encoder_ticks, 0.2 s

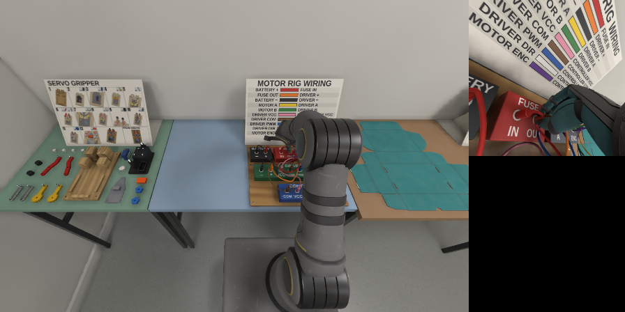R joints 0 34 -3 103 119 -26 -103, 552 -88 66, -9 -15 -98, 87 -50 0, 1, tips 13 30 104, 18 41 104, 3 46 106. Torso joints 556. Base. Head 0 52. Camera 15 159 701, 62 0 -79, 0 -100 0
2045,2431,2011,3219,3403,1756,874,1,13,30,104,18,41,104,3,46,106,556,0,0,2048,2048,2639

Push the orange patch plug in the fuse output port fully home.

2046,2431,2011,3219,3404,1756,873,0,15,53,94,17,29,98,4,36,101,556,0,0,2048,2047,2639
